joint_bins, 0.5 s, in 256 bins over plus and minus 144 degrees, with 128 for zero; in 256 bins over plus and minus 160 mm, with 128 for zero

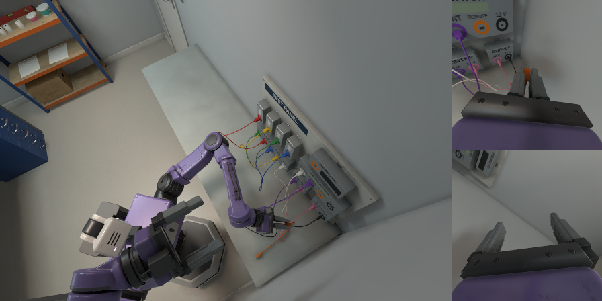R joints 157 1 104 32 89 82 -148, 406 62 784, 71 69 -16, -43 60 68, 94. L joints 117 51 81 116 26 90 51, 602 186 269, 86 10 -49, 12 -99 1, 15. Torso joints 689. Base. Camera 510 17 1235, -21 41 -89, 97 23 -12

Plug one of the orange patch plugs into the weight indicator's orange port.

128 128 128 128 128 128 128 255 129 118 120 109 123 141 131 0 128 128 128 128
